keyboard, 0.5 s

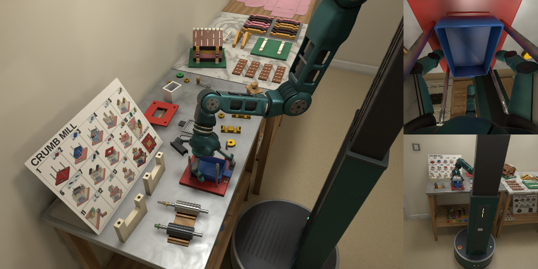R 42 780 666, 32 95 0, 73 -24 64, 104, tips 0 -65 153, 53 31 152, -48 28 153. Base. Camera 1700, 0 69 72, 100 0 0

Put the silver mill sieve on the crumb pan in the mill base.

> r17 x1 thumb 0 2 0 middle -1 0 0
